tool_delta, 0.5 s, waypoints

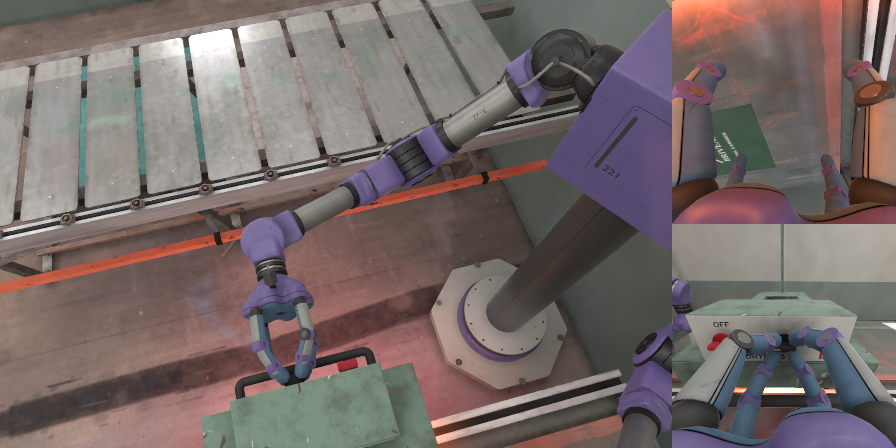R -85 914 162, 25 0 -97, -69 70 -18, 22, tips 0 -19 179, 23 0 179, 0 23 179, -23 0 179. L 410 1139 -62, 0 100 0, -72 0 69, 195, tips 0 110 179, 110 0 179, 0 -110 179, -110 0 179. Camera 2030, -1 89 45, 100 1 0

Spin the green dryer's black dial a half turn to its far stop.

R500501501500500500492t500504498i490500498m500493498r507500498
